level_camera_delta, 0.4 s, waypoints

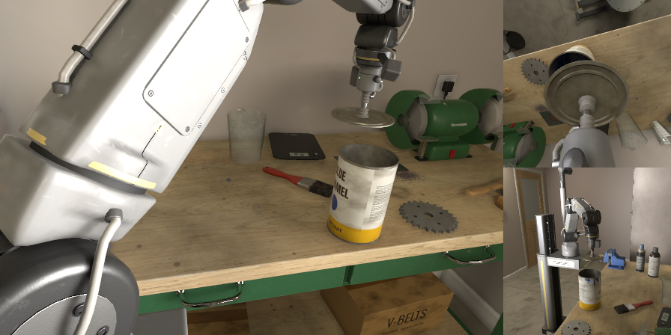R 218 195 616, 0 100 0, -97 0 -23, 0. Base. Camera 1357, 2 45 89, 100 -4 0

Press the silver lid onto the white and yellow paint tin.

R528520499500500500500
